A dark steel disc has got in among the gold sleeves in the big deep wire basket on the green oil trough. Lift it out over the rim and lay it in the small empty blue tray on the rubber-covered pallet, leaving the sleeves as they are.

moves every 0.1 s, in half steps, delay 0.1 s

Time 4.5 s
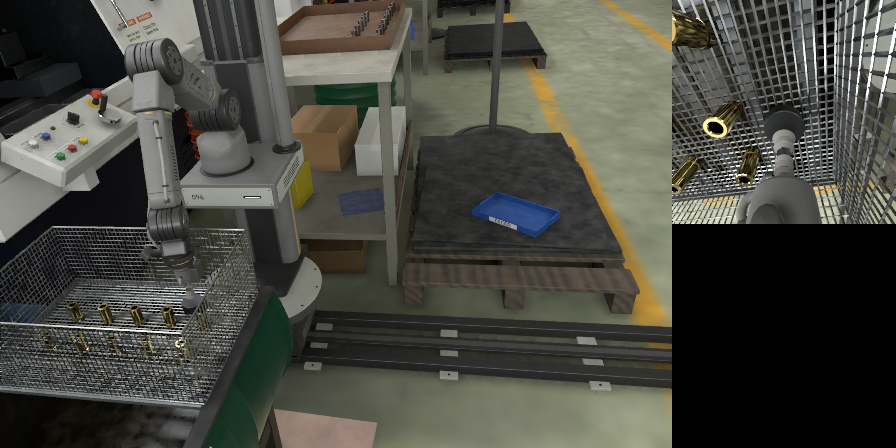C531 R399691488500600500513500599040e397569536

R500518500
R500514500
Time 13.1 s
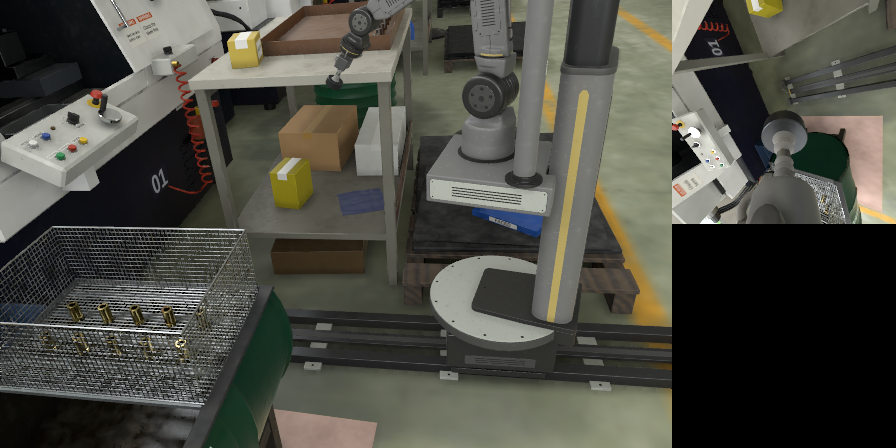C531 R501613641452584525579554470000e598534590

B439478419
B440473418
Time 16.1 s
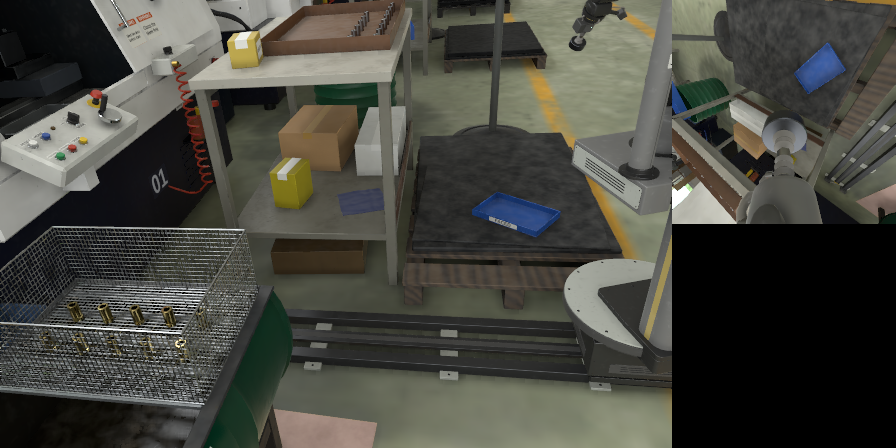C531 R689617688491584553525554419000e706539584

R500542500e500540500
R500550500e500542504
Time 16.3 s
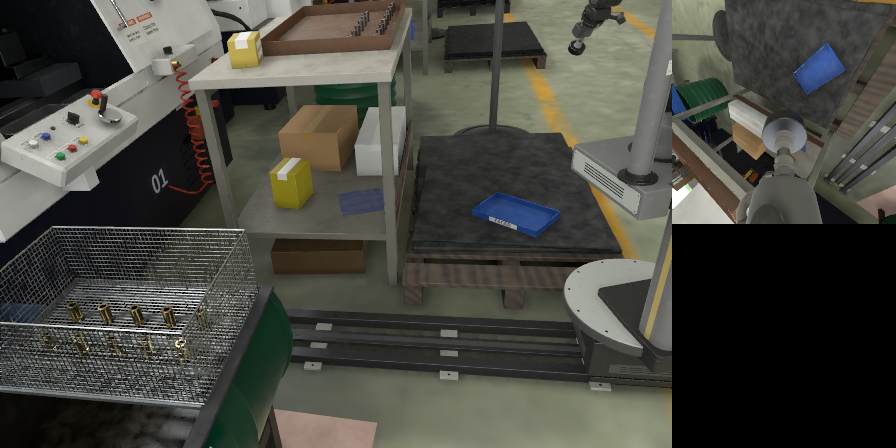C531 R689623688491584553525554419000e706543584

R500546500e501540502
R502538499e500540500
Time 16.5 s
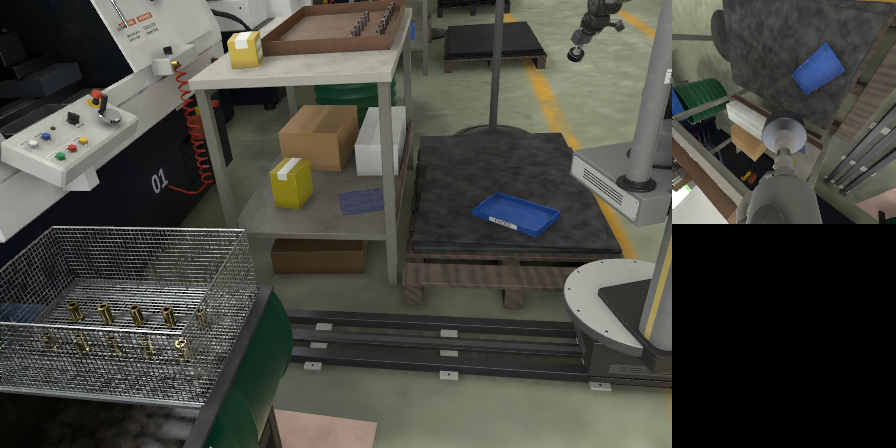C531 R689627688491584553525554419000e706548584

R499536498e499540498
R500538500e500540500
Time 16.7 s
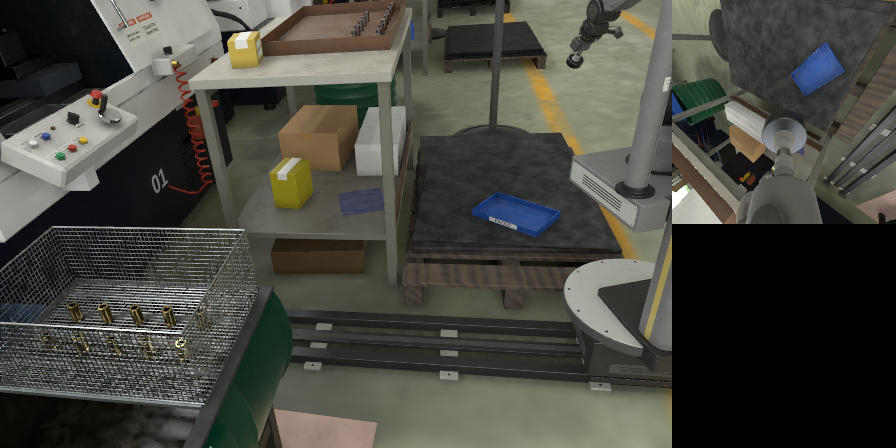C531 R689631688491584553525554419000e706552584

R500540500e500540500
R500540500e500540500
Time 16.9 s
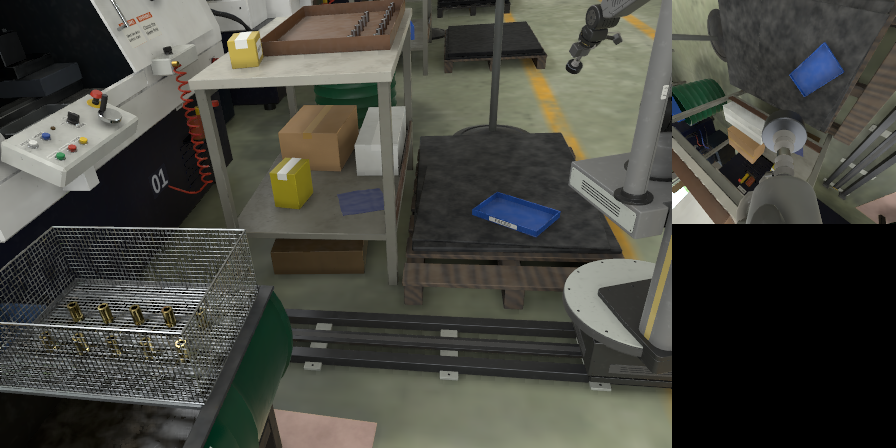C531 R689637688491584553525554419000e706557584

R500538500e499540498
R500538500e499540498
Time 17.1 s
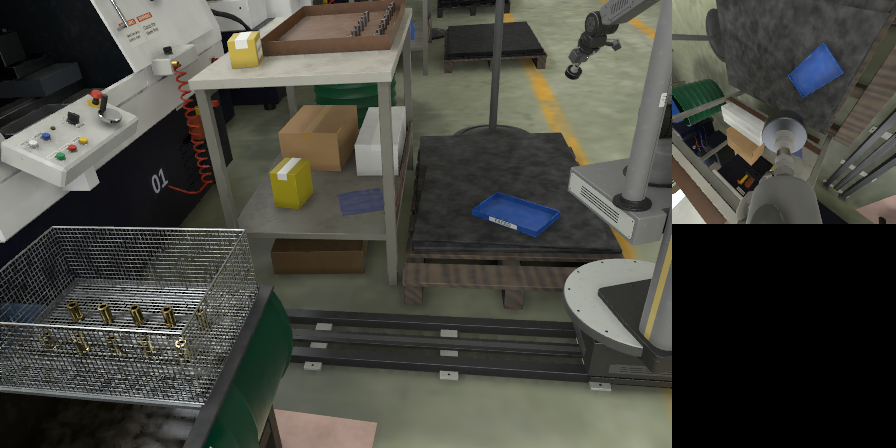C531 R689641688491584553525554419000e706561585

R502538499e501540497
R499536498e501540497
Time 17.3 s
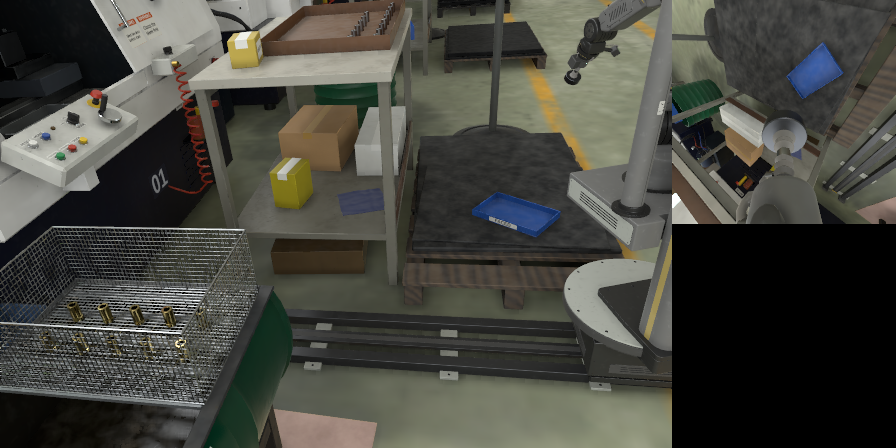C531 R689645688491584553525554419000e706566585

R499538498e501540497
R500538500e499540498
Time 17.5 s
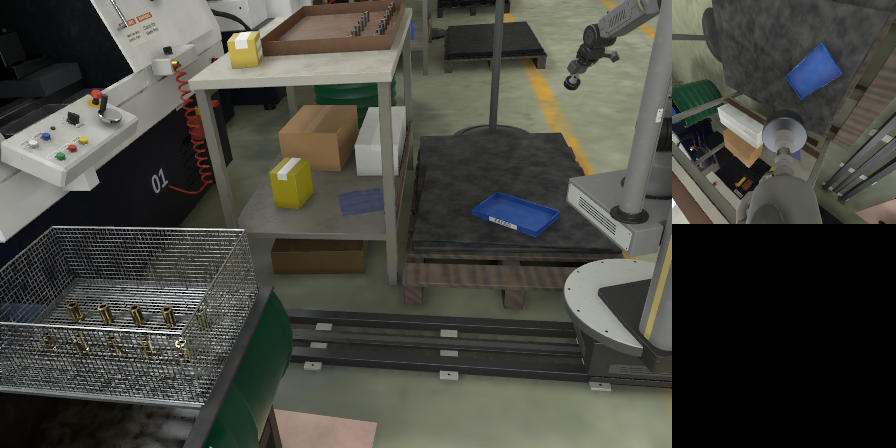C531 R689651688491584553525554419000e706571584

R500538500e500540500
R502536499e501540497
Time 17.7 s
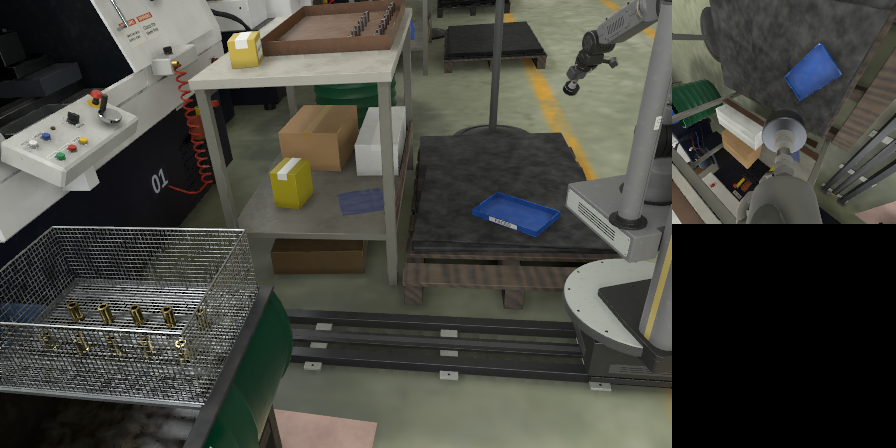C531 R689655688491584553524554419000e706575584

R499538498e499540498
R500538500e500540500
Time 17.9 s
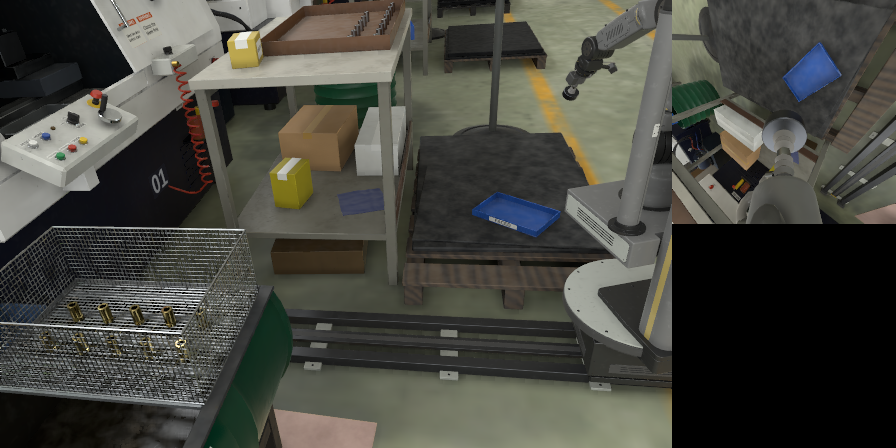C531 R689659688491584553525554419000e706580584

R500540500e500540500
R499538498e499540498
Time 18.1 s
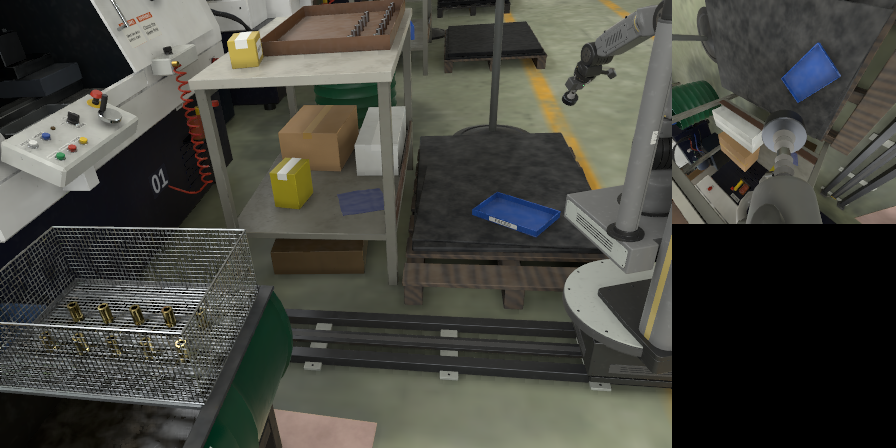C531 R689663688491584553525554419000e706584585

R502538499e499540498
R500538500e500540500
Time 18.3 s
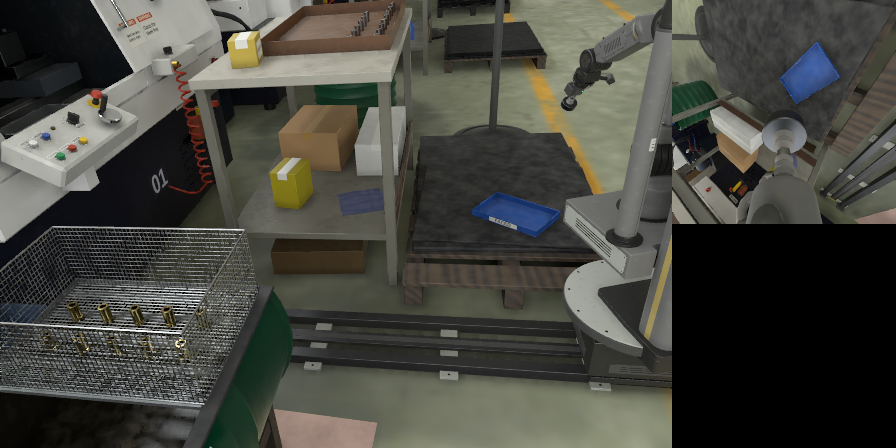C531 R689668688491584553525554419000e706588584

R500536500e500540500
R500536500e501540497
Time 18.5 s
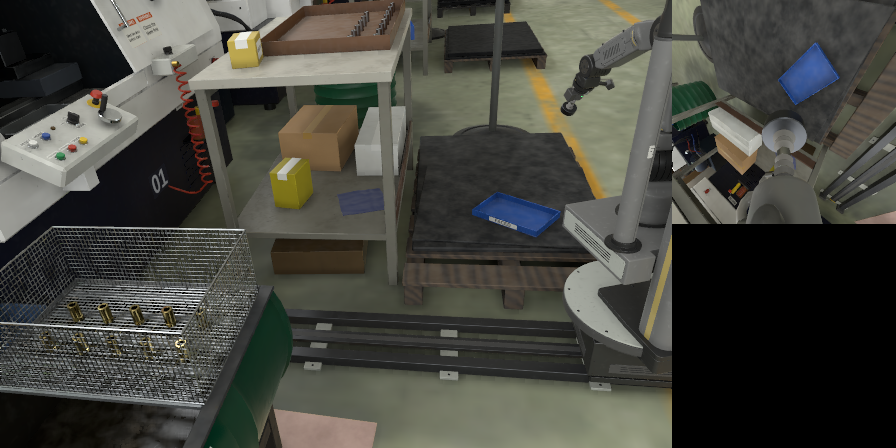C531 R689672688491584553525554419000e706593584

R500538500e501540497
R499536498e501540497
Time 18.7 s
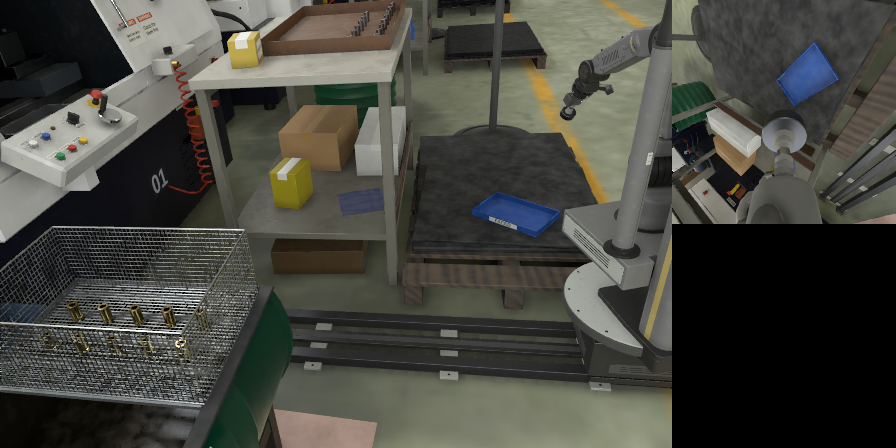C531 R689677688491584553525554419000e706598584

R500528500e499540494
R500520500e499532494
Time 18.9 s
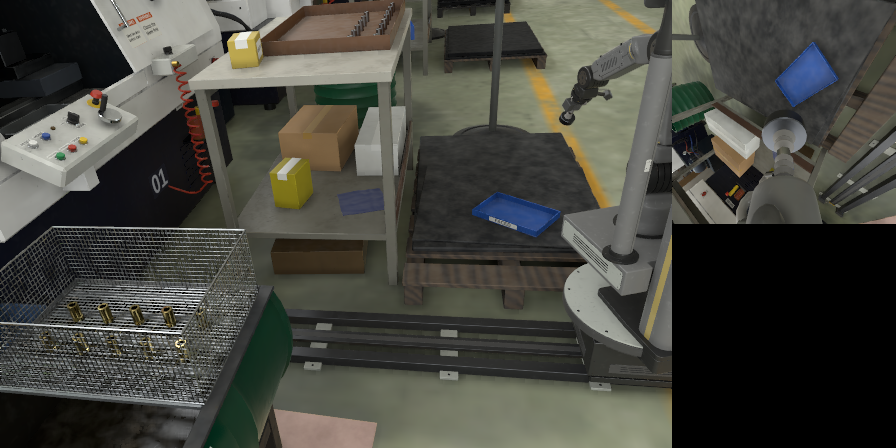C531 R689681688491584553525554419000e706602584

R502512499e499518498
hold
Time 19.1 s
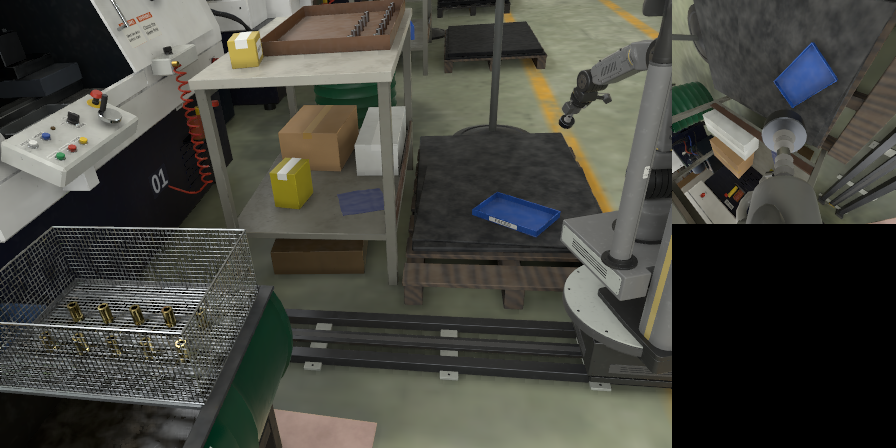C531 R689683688491584553525554419000e706604584

hold
hold
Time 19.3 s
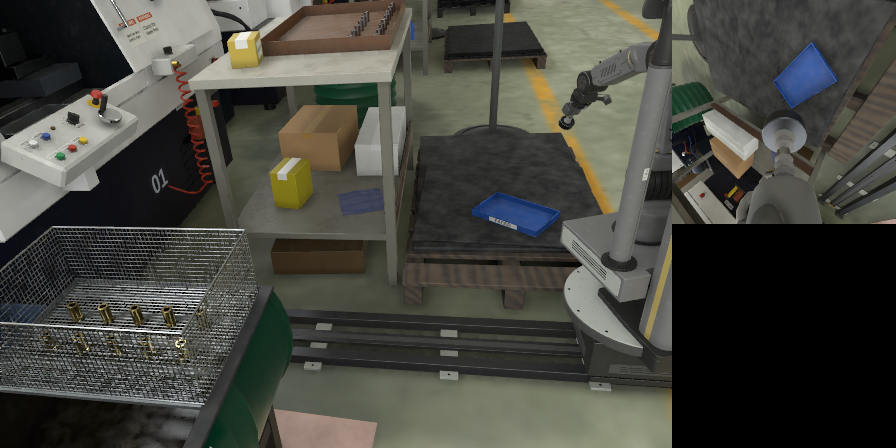C531 R689683688491584553525554419000e706604584

hold
R498500501
R497510504
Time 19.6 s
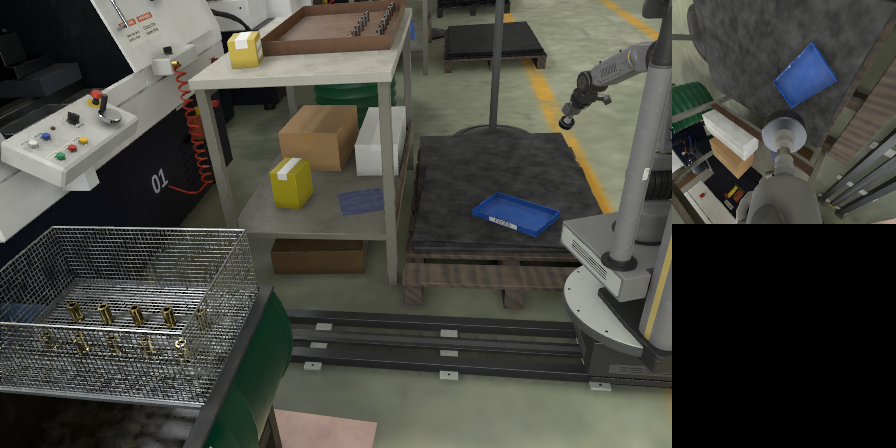C531 R689683688491584553525554419000e706604584

R496522509
R494544519
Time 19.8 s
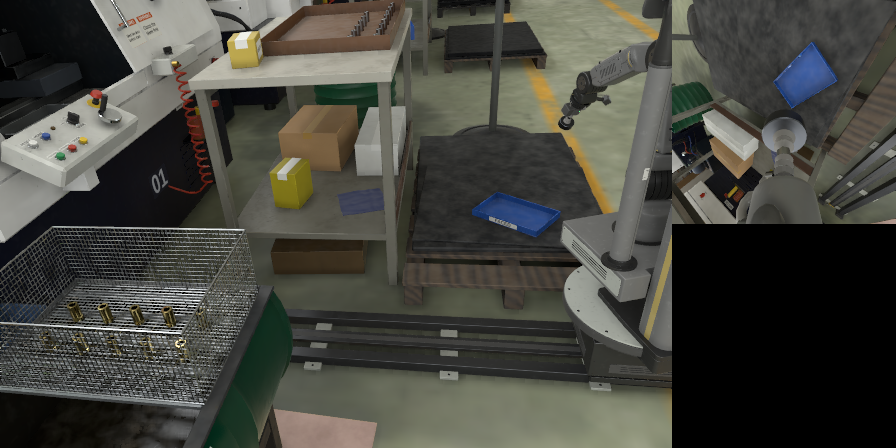C531 R688685689491584553525554419000e706604586

R491566527
R488582533
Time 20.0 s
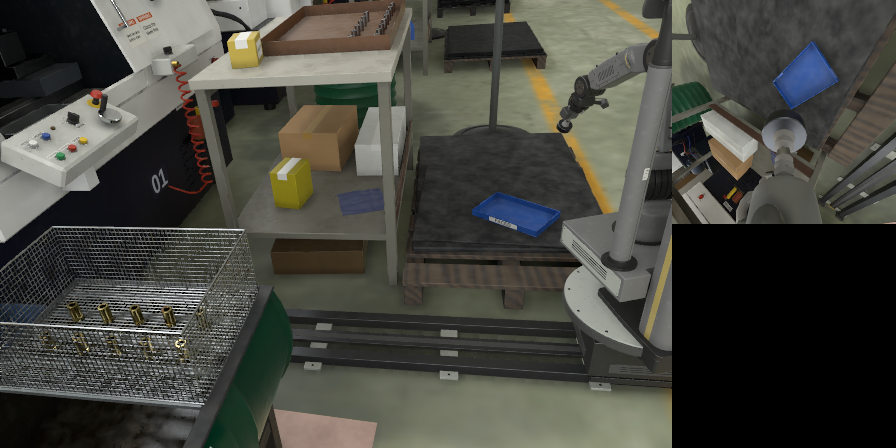C531 R687693692491584553525553419000e706605593

R486590539501498502500
R484596539
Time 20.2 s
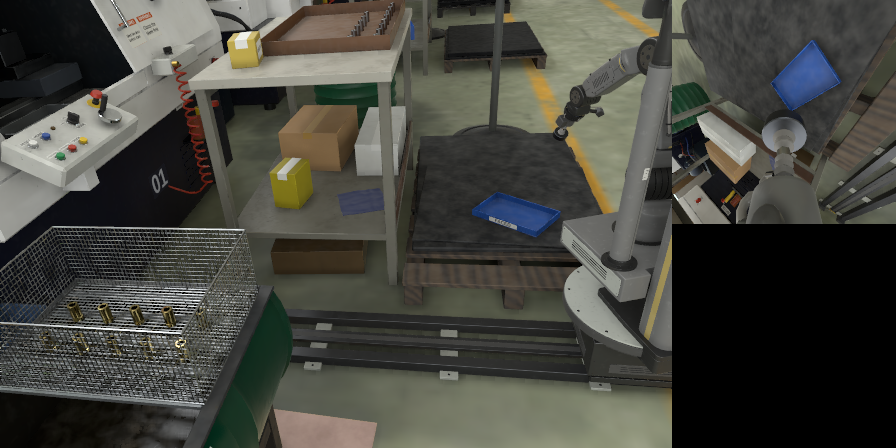C531 R686700695490584553525554419000e706608603

R486598539
R486596539500498500500
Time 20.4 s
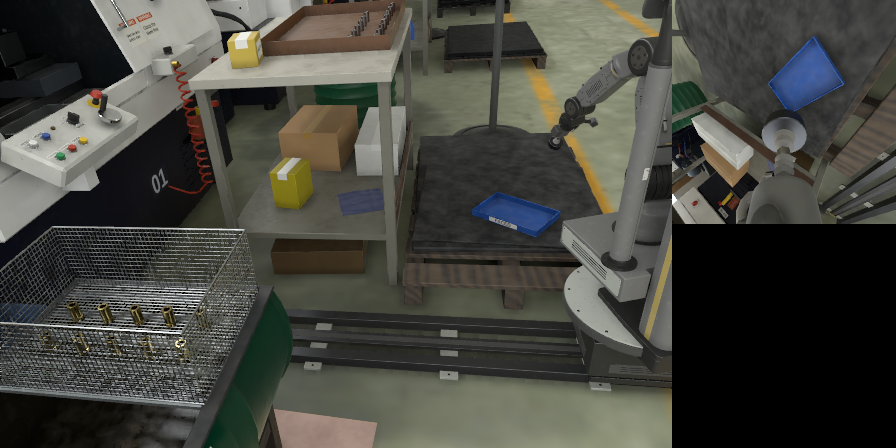C531 R684714701489584553525554419000e704612613

R487596540
R485596541499498498500
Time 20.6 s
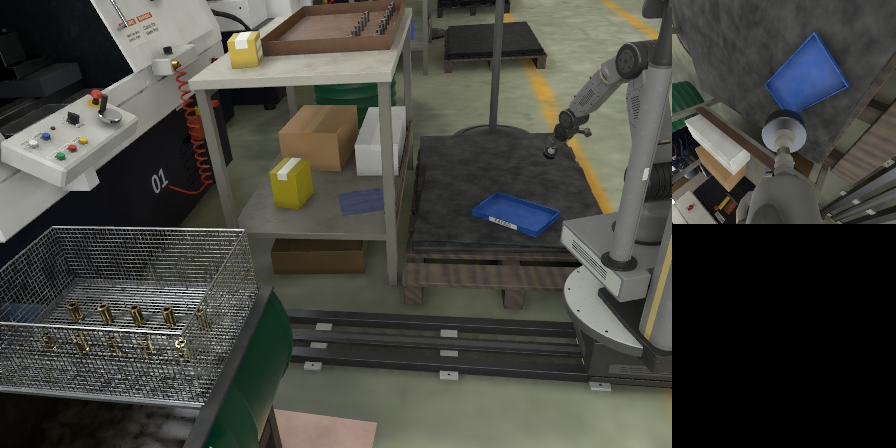C531 R683722704489584552526553419000e701618623

R484596539495498498500
R486594539485500496500
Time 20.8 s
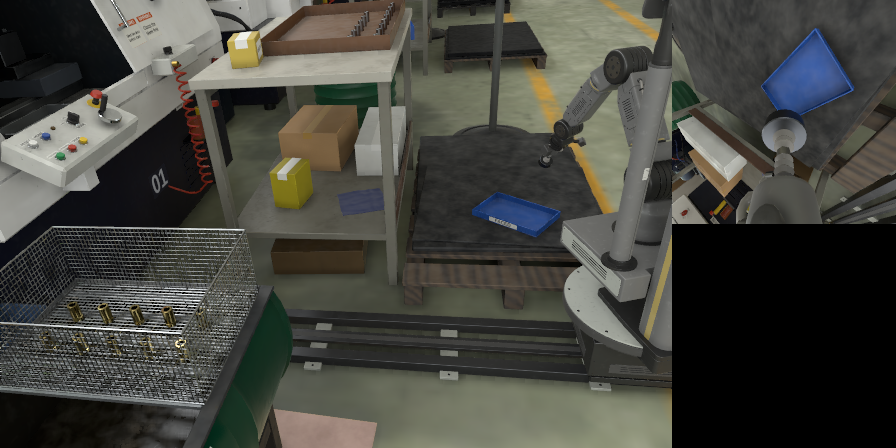C531 R681733709489585551527552419000e698625632

R487596540475500495500
R484596539470498493500e499592574
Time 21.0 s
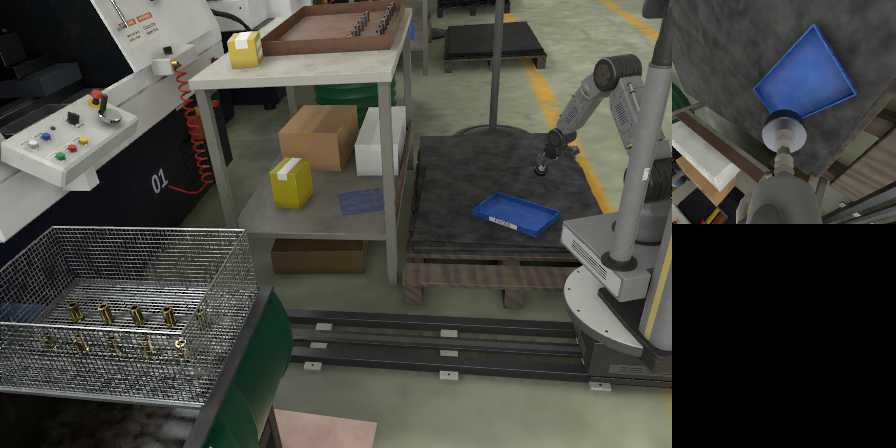C531 R679747715491590542528543414000e697634641

R486596539467498492500e497600569
R486596534468498494500e493608562
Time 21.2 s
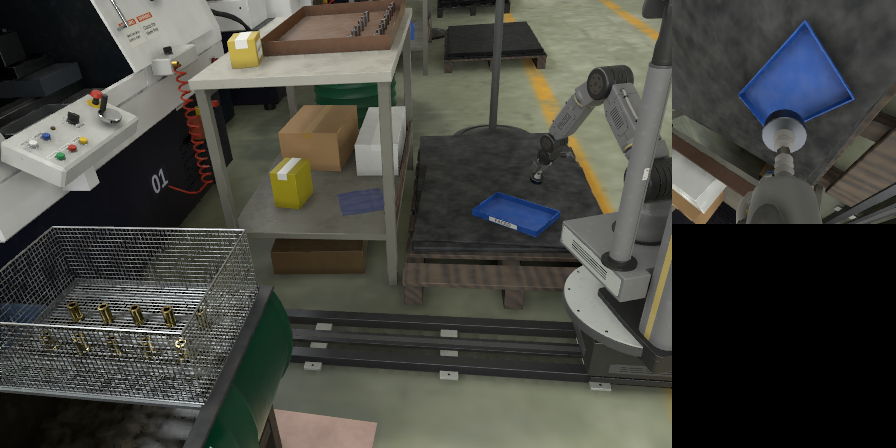C531 R677755718493594533530534411000e697646648

R488598530470498493500e494618555
R490600525470498493500e491628545
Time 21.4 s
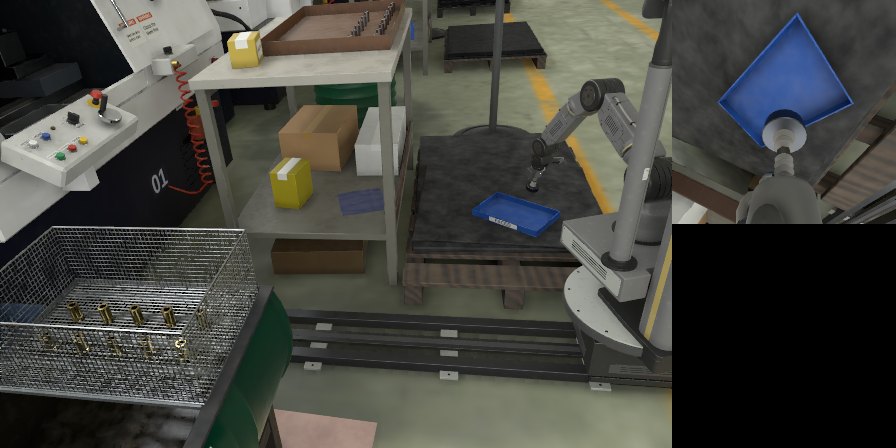C531 R675769722496598517531518407000e696659655

R493598521472500494500e488636535
R494594514479500495500
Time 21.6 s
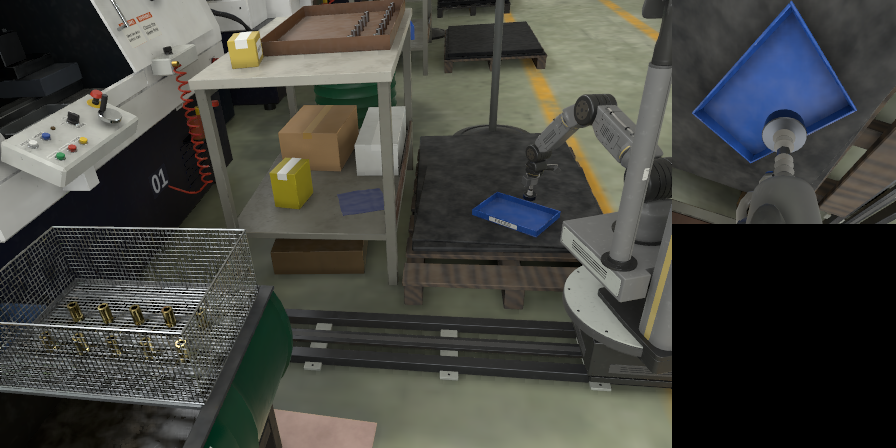C531 R675778724498600508532508406000e695674659

R497584508489500496500
R499564503
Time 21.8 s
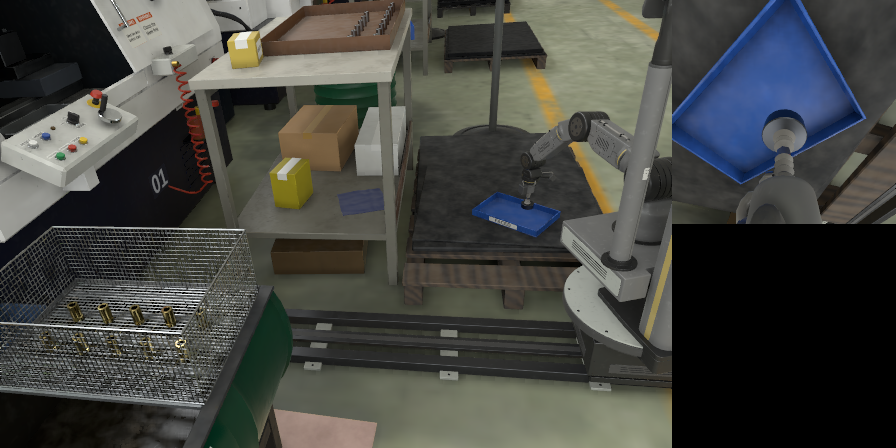C531 R674791725500600500532500405000e694687659

R499544503500500500500
R499530503
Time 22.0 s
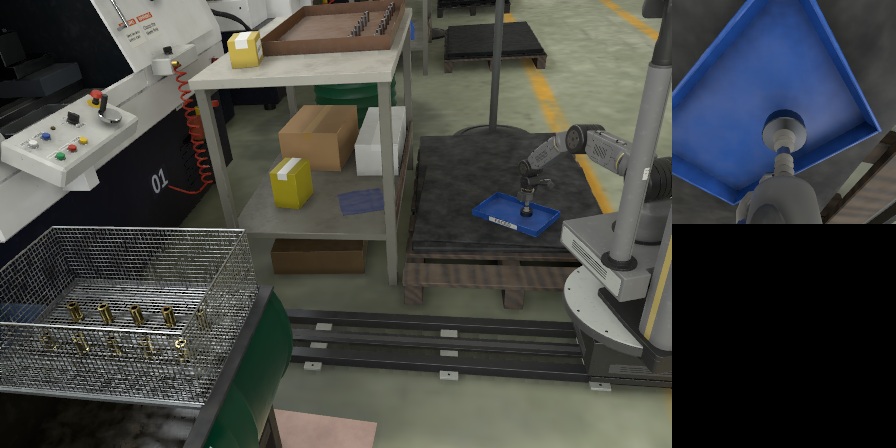C531 R674796725500600500532500405000e694693659

R500520500
R500512500
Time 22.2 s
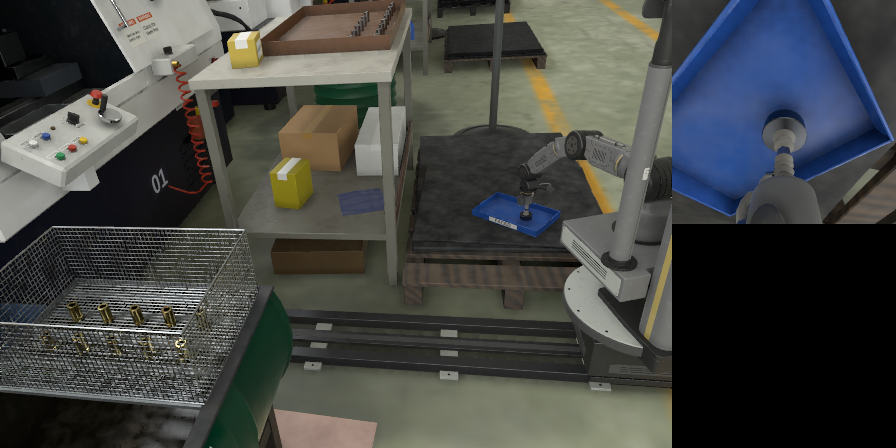C531 R674799725500600500532500405000e694696659

R501512502
hold
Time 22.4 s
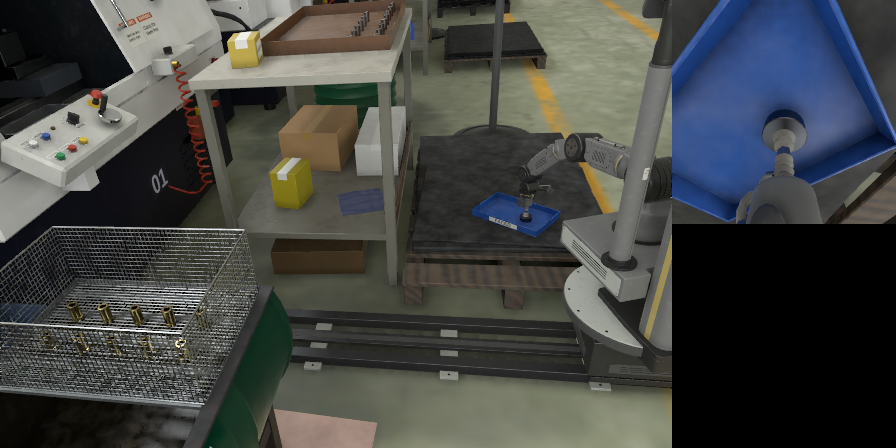C531 R674800725500600500532500405000e693698659

hold
R499504498500500500530
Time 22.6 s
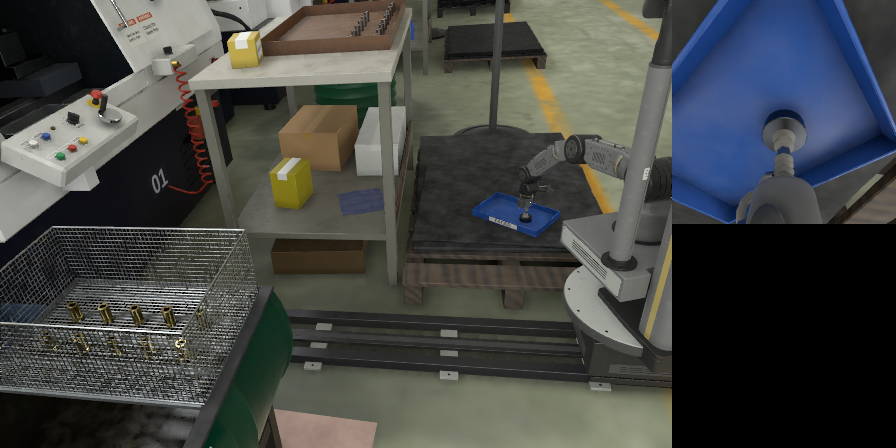C531 R674800726500600500532500405000e693698659

hold
hold
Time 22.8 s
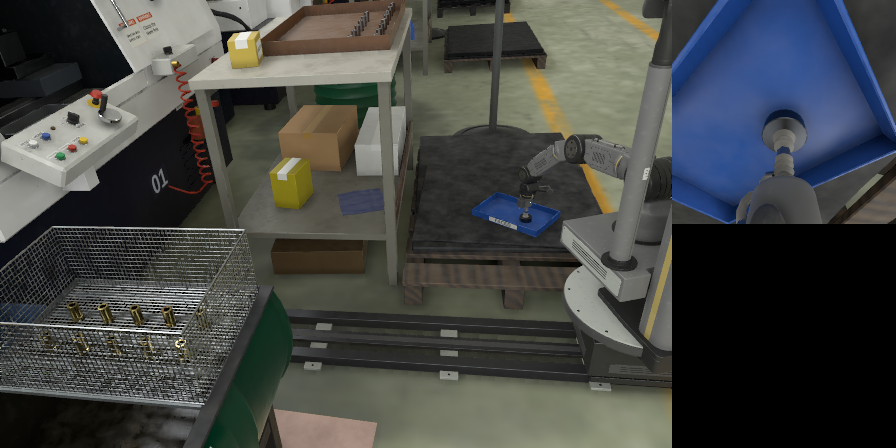C531 R674800726500600501532501405000e693698659

hold
hold
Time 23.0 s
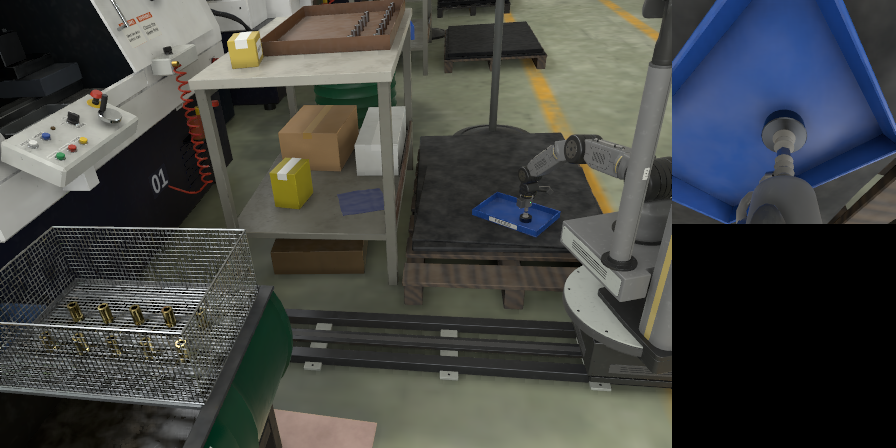C531 R674801725500600500532500405040e693698659

hold
R500498500
R500492500
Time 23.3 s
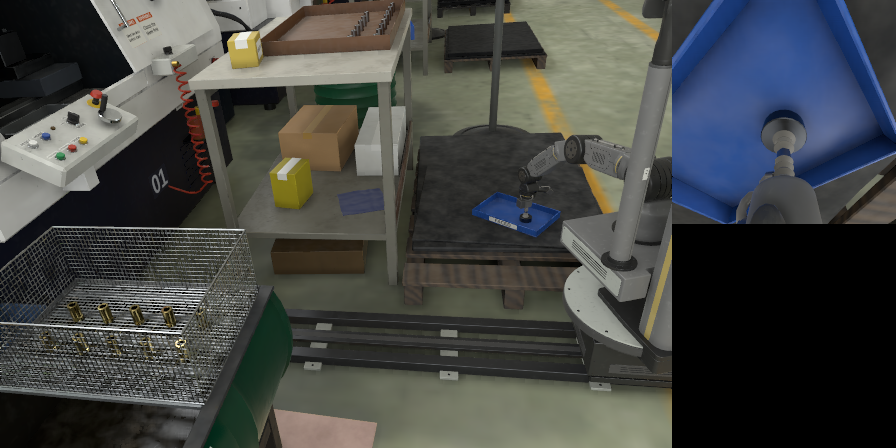C531 R674801725500600500532500405040e693698659

R500482500
R501464502
